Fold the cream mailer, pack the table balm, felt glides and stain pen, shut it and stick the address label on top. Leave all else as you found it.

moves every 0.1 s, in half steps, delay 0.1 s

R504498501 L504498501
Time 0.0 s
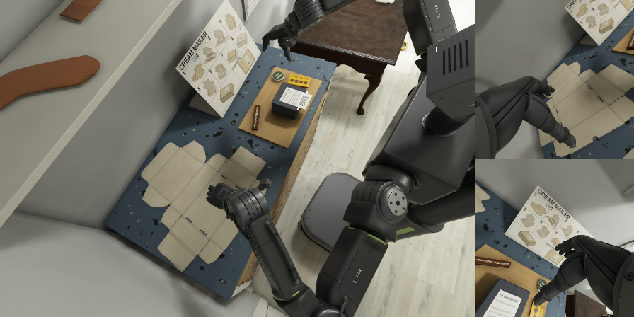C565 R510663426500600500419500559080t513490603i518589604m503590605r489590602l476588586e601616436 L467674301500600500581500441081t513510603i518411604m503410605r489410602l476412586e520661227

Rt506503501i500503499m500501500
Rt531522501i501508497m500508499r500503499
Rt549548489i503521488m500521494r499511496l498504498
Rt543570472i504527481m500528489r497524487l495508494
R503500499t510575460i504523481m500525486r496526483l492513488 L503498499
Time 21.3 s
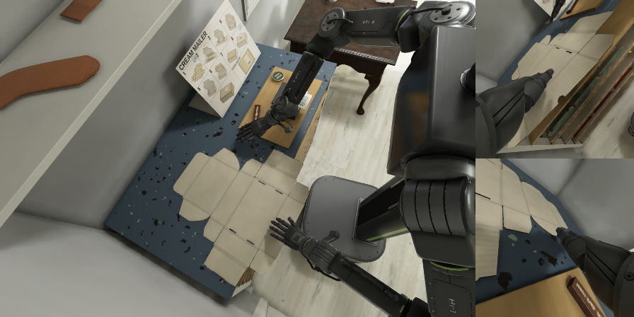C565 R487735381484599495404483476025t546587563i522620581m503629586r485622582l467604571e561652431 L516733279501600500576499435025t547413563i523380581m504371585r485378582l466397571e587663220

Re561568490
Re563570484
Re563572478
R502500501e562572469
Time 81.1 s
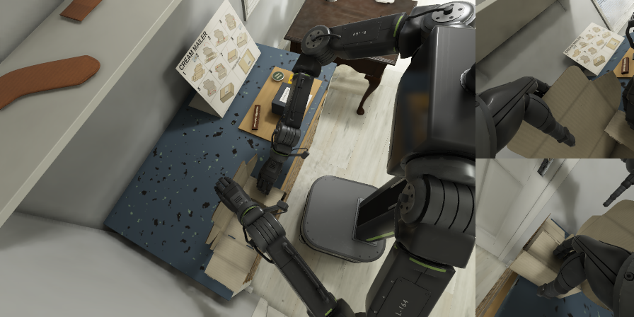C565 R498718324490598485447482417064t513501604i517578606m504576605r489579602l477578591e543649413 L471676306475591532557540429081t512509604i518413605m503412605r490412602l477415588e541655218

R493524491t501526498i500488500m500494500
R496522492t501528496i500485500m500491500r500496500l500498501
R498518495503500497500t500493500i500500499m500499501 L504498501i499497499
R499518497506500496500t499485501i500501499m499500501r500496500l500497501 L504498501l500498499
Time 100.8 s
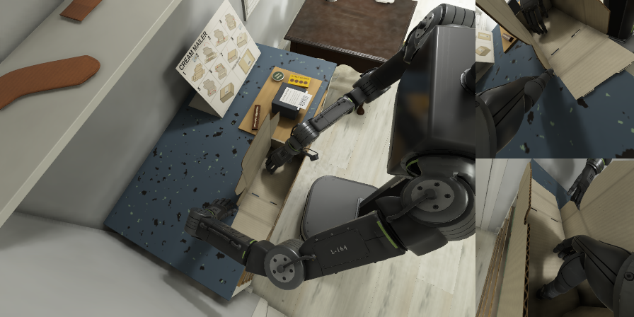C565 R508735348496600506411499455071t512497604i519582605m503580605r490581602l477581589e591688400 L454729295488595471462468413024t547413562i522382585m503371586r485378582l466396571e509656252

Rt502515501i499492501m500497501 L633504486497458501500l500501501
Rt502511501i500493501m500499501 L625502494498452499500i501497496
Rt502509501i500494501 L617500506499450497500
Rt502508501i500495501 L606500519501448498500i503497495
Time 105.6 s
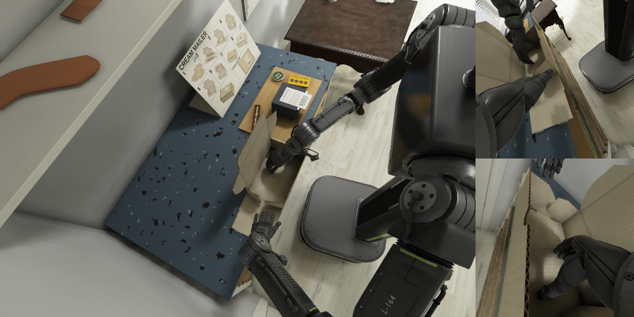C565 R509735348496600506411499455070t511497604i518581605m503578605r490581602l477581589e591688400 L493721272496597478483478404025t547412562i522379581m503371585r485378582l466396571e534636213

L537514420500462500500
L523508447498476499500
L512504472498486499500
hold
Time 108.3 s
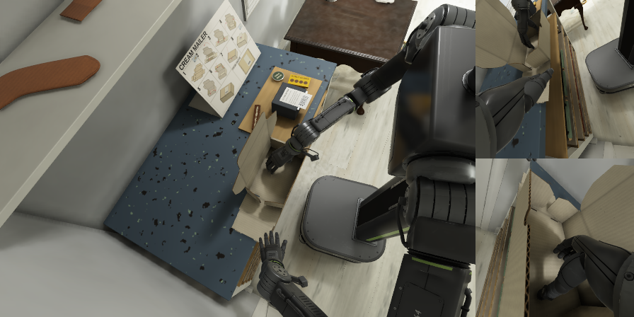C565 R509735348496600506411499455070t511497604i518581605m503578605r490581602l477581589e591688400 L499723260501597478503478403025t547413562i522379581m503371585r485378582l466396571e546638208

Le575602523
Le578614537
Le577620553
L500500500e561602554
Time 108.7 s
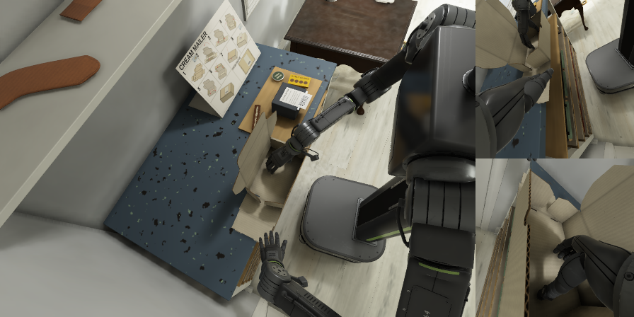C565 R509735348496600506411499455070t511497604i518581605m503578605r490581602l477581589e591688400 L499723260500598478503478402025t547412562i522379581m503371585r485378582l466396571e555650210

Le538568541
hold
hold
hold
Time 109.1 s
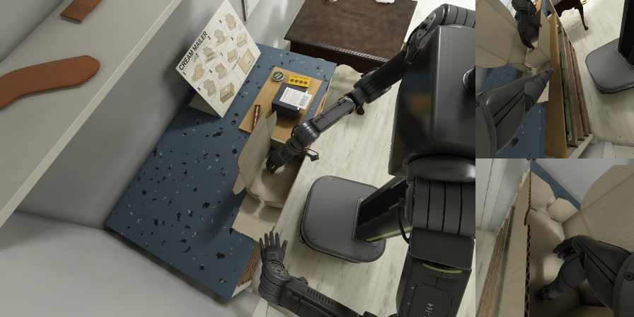C565 R509735348496600506411499455070t511497604i518581605m503578605r490581602l477581589e591688400 L499723259501597478503478403025t547412562i522379581m503371585r485378582l466396571e562663217

hold
L507508498504494501500
L515518493508488501500e524492492
L529534485516478504500e546490489
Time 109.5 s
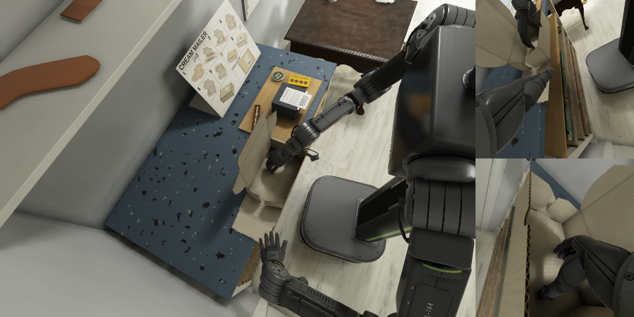C565 R509735348496600506411499455070t511497604i518581605m503578605r490581602l477581589e591688400 L500724259501598479506479402025t547412562i522379581m503371585r485378582l466396571e564663217

L540546478522470504500e566494494
L547556475526462505500
L548560473528460506500
L542570479525462507500
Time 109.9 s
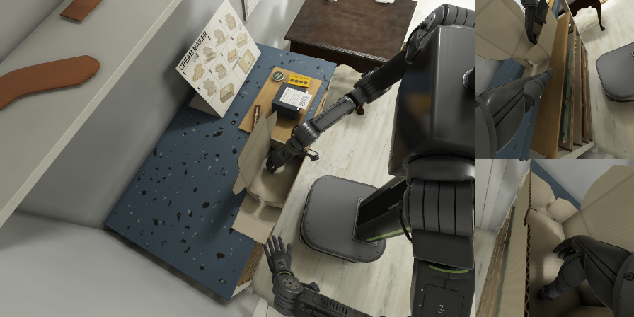C565 R509735348496600506411499455070t511497604i518581605m503578605r490581602l477581589e591688400 L506732256501600492523492403025t547413562i522379581m503371585r485378582l466396571e575663218

L534578489523466506500
L521588501519474507500
L508590513515478505500
L485568531
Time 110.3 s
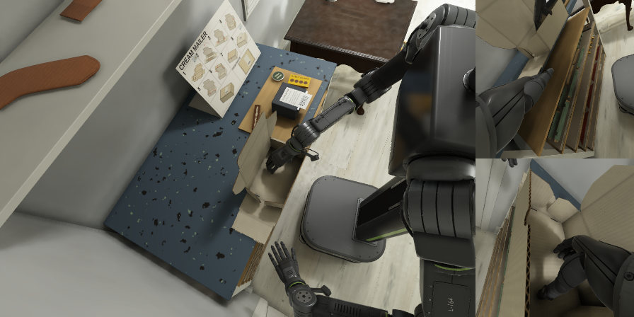C565 R509735348496600506411499455070t510497604i518581605m503578605r490581602l477581589e591688400 L510745255498600504538504408025t547413562i522379581m503371585r485378582l466396571e582669225

L465540545506492502500
L448514556
L442498556
L453474543500504500500
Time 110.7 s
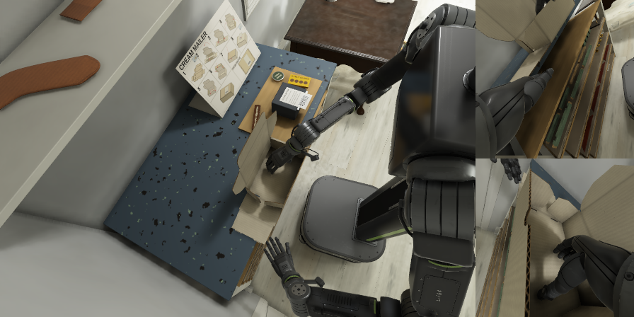C565 R509735348496600506411499455070t510497604i518581605m503578605r490581602l477581589e591688400 L505750261497600507542507409025t547413562i522379581m503371585r485378582l466396571e579674229

L467450526500510500500
L476426515498516499500
L476412515496522501500
L469402521494532498500
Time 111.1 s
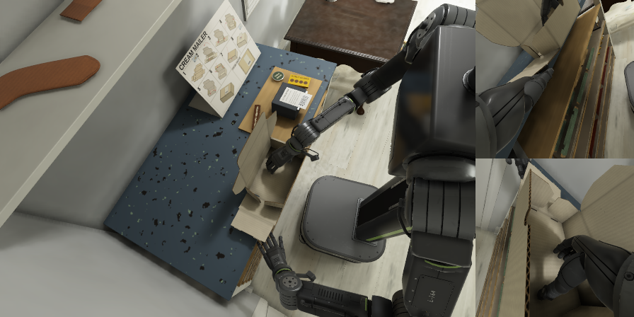C565 R509735348496600506411499455070t510497604i518581605m503578605r490581602l477581589e591688400 L499740265498600506535506407025t547413562i522379581m504371586r485378582l466396571e573673226

L463398531492540497500
L460400547492544497500i500501500
L459406560492546497500i500499498e407470481
L465414568492546499500e395460484
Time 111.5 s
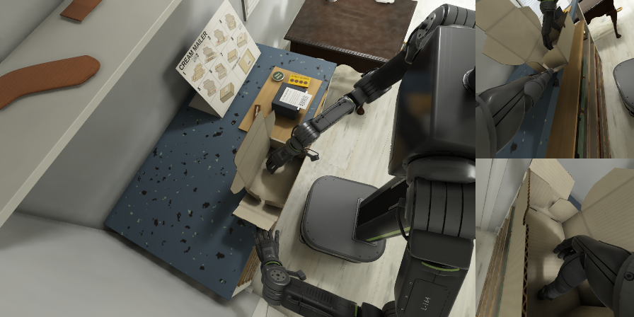C565 R509735348496600506411499455070t510497604i518581605m503578605r490581602l477581589e591688400 L494727270499600502517502402024t547413562i522382584m504371585r485378582l466396571e565669223

L469422574492546499500e388452485
L476430579489546500500i501497497e387450495
L482440579487544500500i501497497e393458508
L488452570487536500500e410466514
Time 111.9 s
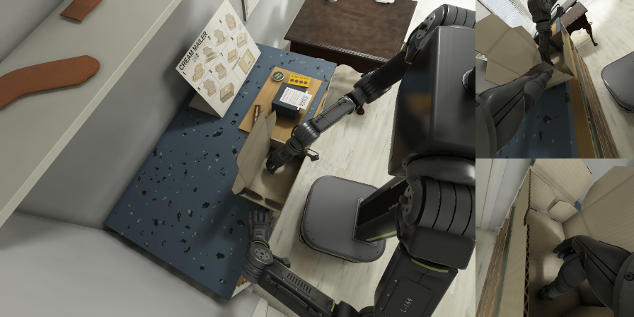C565 R509735348496600506411499455070t510497604i518581605m503578605r490581602l477581589e591688400 L489714282499600496489496401025t547412562i522379581m503371586r485378582l466396571e544661221

L492466557489528500500e431474515
L495480537e458482510
L498490518497510501500i500501501
L499496508
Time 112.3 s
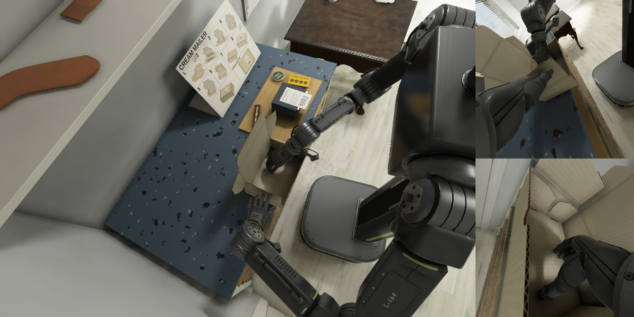C565 R509735348496600506411499455070t511497604i518581605m503578605r490581602l477581589e591688400 L488710289498600491477491403025t547412562i523379580m503372587r485378582l466396571e536658223

hold
Lm501498498
hold
Lm500499499
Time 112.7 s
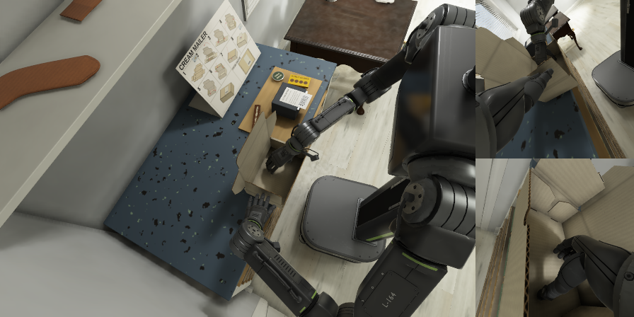C565 R509735348496600506411499455070t511497604i518581605m503578605r490581602l477581589e591688400 L488710289498600491477491403025t547412562i523380581m503371586r485378582l466396571e535657223

Lt508506504i499504505m500502502
Lt519526517i498510510m500509508r501505505l501501501
Lt513552532i496523518m500520514r502512511l503504505
Lt485572538i496523516m500530515r503520515l506509510
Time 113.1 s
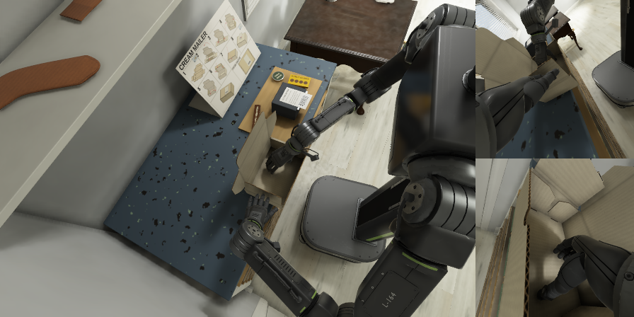C565 R509735348496600506411499455070t511497604i518581605m503578605r490581602l477581589e591688400 L488710289498600492477491403036t564434577i521390592m503381595r486383587l467398573e535657223

Lt453574527i497517511r503526515l508510510
Lt453552512m500518505l507511509
Lt472526500i500507503m500512502
Lt487511497i500505502m500509501r501504501
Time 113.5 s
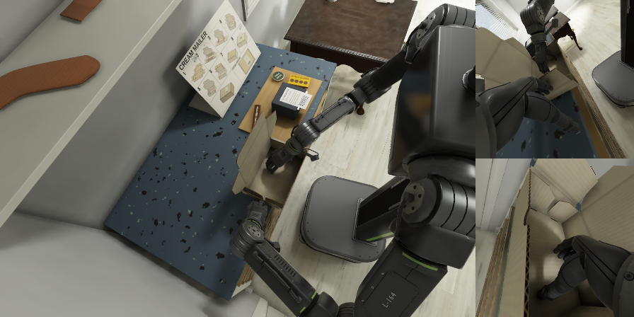C565 R509735348496600506411499455070t511497604i518581605m503578605r490581602l477581589e591688400 L488710289498600492477491403081t521504605i518406602m503407605r489407601l475409583e535657223

Lm500506500l501502501
Lt496499500i500503501m500506500r500503500l501503502
L499498508503502499500t499499501i500503501m500504500r500503500l501502502
L499496515505506498500t499497501i500503501m500504500r500504500l500502502e492500506
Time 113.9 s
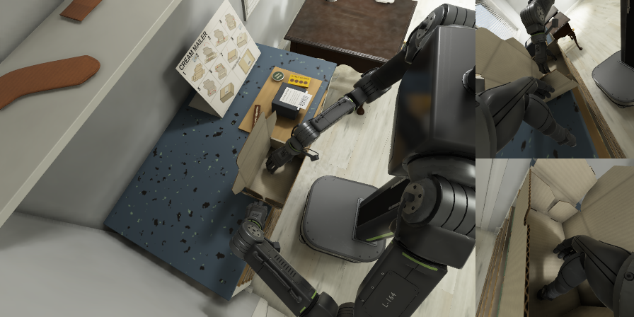C565 R509735348496600506411499455070t511497604i518581605m503578605r490581602l477581589e591688400 L488710289498600492476491403081t513509603i518412604m503416605r489411602l476413586e535657223

L497496526512514496500t500498501i500502501m501501500e481500512
L495494537517522493500t500498501i500502501m501501500r500503500l500502501e472500518
L495492545522524493500t500498500i500503500e467500522
L496492547522522493500t500499500i500502500m500501500l500499499e467498522
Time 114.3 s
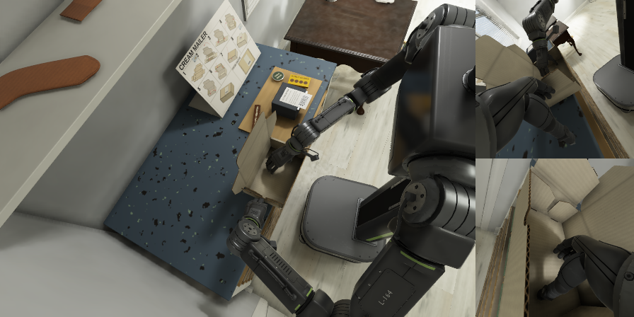C565 R509735348496600506411499455070t511497604i518581605m503578605r490581602l477581589e591688400 L488709293500600498469498405078t513507604i518414605m504419605r489415602l476415587e533658224

L503492546520516492500t500498500i500502500m499499500r500502500l500501501e472496518
L508494543517510495500t500491502i500503501m499502500r500503500l500503502e477492511
L512496538515506495500t500480502i500509502m500505500e485494507
L514498537512502496500t501467499i499515502m500509499r500503500
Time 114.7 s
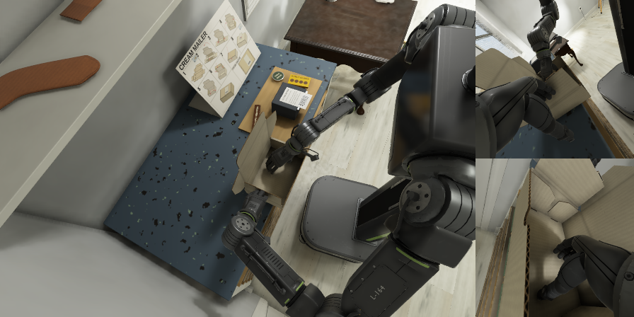C565 R509735348496600506411499455070t511497604i518581605m503578605r490581602l477581589e591688400 L488708300503600508461509408069t513501605i518418606m503421605r489418602l476417588e529657227

L517502536t501469496i499515501m500508499
L518506534508500496500t502470492i499517499m500508499l500501500
L516510533t499516500i501499498m500501501r500510500l500509502
L514514531505500498500i501493498m500497501l500505502
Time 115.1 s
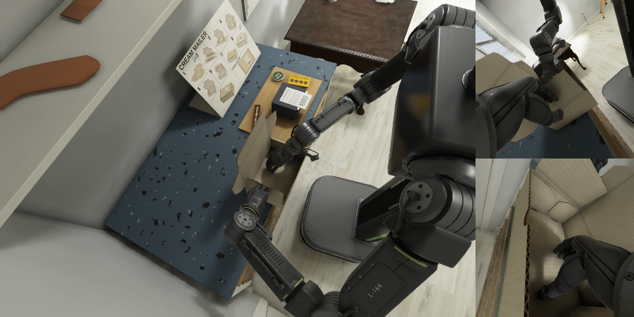C565 R509735348496600506411499455070t511497604i518581605m503578605r490581602l477581589e591688400 L491709306506599514461515409020t514467602i517438607m503432605r489423602l477423591e528658229

L515518529505500498500t499520503i501497499m500503501r500514500l500508501
L514522526t500511499i500497499m500498500r500502500l500501500
L513528524t500511499i500493500m500491500r500493500l500494498
L510532520t500512500i500489500m500485500r500488500l500492498
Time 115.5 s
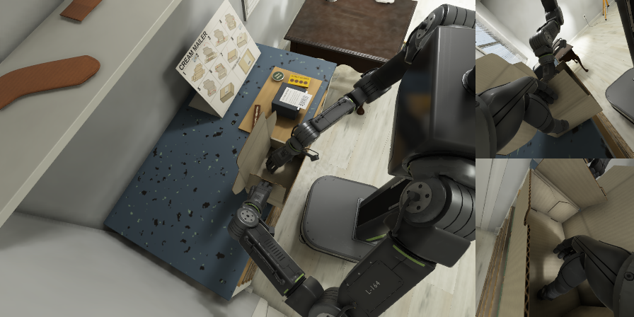C565 R509735348496600506411499455070t511497604i518581605m503578605r490581602l477581589e591688400 L493711309507599516461517410045t513489605i518432605m503432605r490432602l478431593e528660231

L508534520i500488500m500487499r500491500l500493498
L507536515t500501500i500492499m500494499r500499500l500498499
L506536513t500500499i500493499m500495500r500499500l500497499
L505534510t500501500i500495499m500498500r500501500l499499500
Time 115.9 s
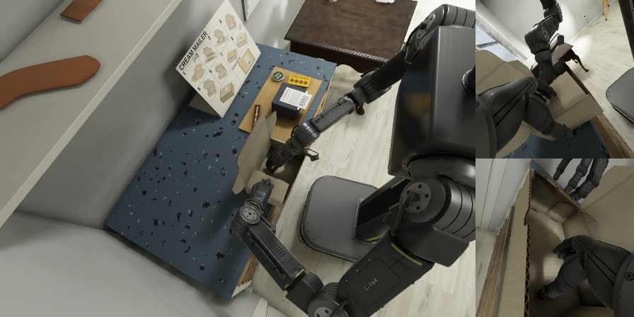C565 R509735348496600506411499455070t511497604i518581605m503578605r490581602l477581589e591688400 L494716312507598516461518410065t513499605i518423605m503419605r489423602l477423591e528663233

L503532510t500499500i500501500m500501501
L503528510497500501500t500490501i500509501m500504501r500503500l500503501
L503524510t501477499i500515501m500508501
L503522510495500502500t502463493i500521499m500511499r500504500
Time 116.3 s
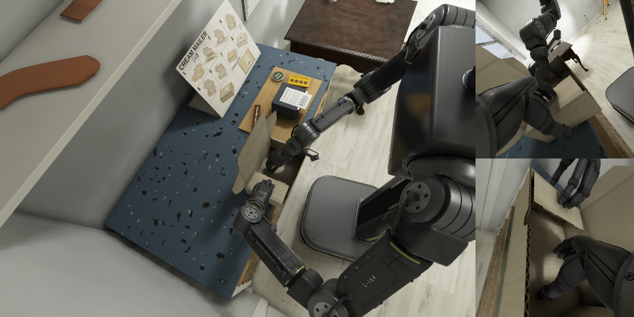C565 R509735348496600506411499455070t511497604i518581605m503578605r490581602l477581589e591688400 L495721313507598516461517410059t513494605i518424606m503421605r490424602l477423591e529665235

L502520507495500502500t503466490i500521497m500513498r500503500l500502500
L502518507492500504500t499511501i500502500m500505500r500506500l500503500
L502516507490500503500t499520502i500497500r500504500
L503516510490500505500t499519502i500498500m500501501r500506500l500505500
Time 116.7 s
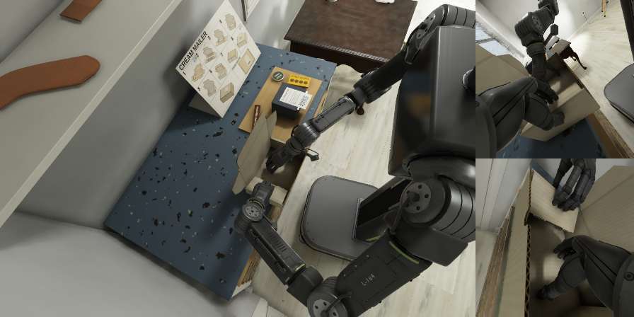C565 R509735348496600506411499455070t510497604i518581605m503578605r490581602l477581589e591688400 L495724314506599513461514409038t513483604i518433605m503431605r490430602l477427591e529666236

L500514506487500506500t500508500i500499500r500503500
L501512504487500506500t500499500i500499500m500500501r500501500l500502500
L499512502487500506500i500501500m500500501r500504500l500505500
L499514502488500504500t500491500i500504500m500502500
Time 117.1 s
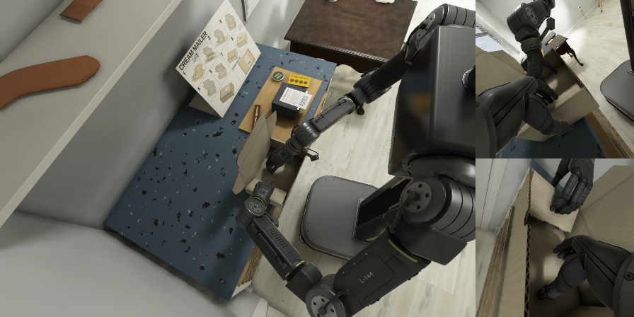C565 R509735348496600506411499455070t511497604i518581605m503578605r490581602l477581589e591688400 L495725315503600508460508409046t513490605i518432605m504431605r490433602l477431591e528666237

L499514502488500504500t500492499r500502500
L499516502487500506500t500492499i500505500m500503499l500503500
L501518503485500505500t500494499i500505500m500504500r500501500l500504500
L501518504485500507500i500505500
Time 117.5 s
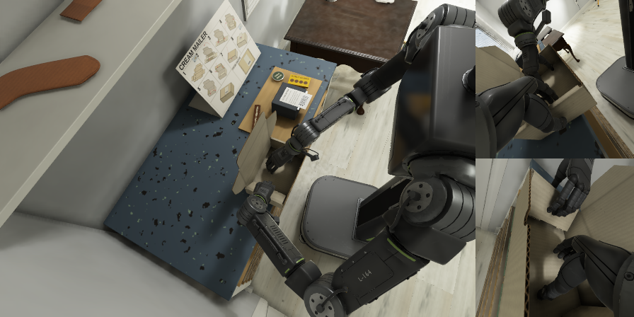C565 R509735348496600506411499455070t511497604i518581605m503578605r490581602l477581589e591688400 L495728315500600501460501408033t513481604i518436605m504434605r490435602l477437591e527667238

L499516504t500497500i500505500m500504500l500503500
L496514501495502502500t500497500i500505500m500503500r500501500l500503500
L492510497501506498500t500496500m500503500l500503500
L489508494508508496500t500494499i500504499m500503500l500503500
